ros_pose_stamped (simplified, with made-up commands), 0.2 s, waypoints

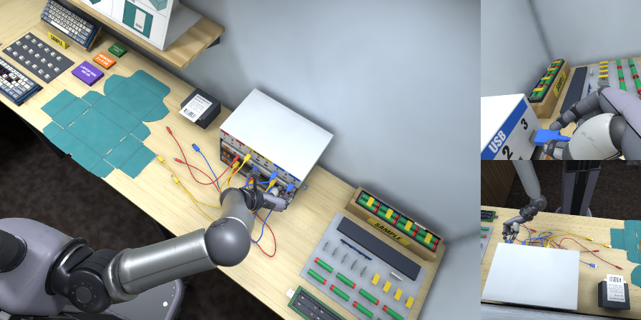R 506 -475 189, 86 -27 -43, -34 -94 -8, 2, tips 9 29 103, 13 51 106, 6 38 53, -8 36 47. Base. Camera 82 -424 1130, 44 12 -89, 36 -93 5
pose: {position: {x: 0.5060, y: -0.4747, z: 0.1892}, orientation: {x: 0.829, y: -0.166, z: 0.531, w: 0.058}}
gripper: {position: 0.0025}
thumb: {thumb_x: 0.0087, thumb_y: 0.0292, thumb_z: 0.1035}
index: {index_x: 0.0132, index_y: 0.0505, index_z: 0.1057}
middle: {middle_x: 0.0055, middle_y: 0.0380, middle_z: 0.0529}
ring: {ring_x: -0.0082, ring_y: 0.0358, ring_z: 0.0471}
base: {forward: 0.0000, left: 0.0000, turn_left: 0.000}

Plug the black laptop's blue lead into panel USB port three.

pose: {position: {x: 0.5134, y: -0.4741, z: 0.1909}, orientation: {x: 0.825, y: -0.181, z: 0.533, w: 0.051}}
gripper: {position: 0.0000}
thumb: {thumb_x: 0.0175, thumb_y: 0.0634, thumb_z: 0.0846}
index: {index_x: 0.0210, index_y: 0.0142, index_z: 0.0826}
middle: {middle_x: 0.0055, middle_y: 0.0379, middle_z: 0.0527}
ring: {ring_x: -0.0083, ring_y: 0.0357, ring_z: 0.0473}
base: {forward: 0.0005, left: 0.0000, turn_left: 0.001}
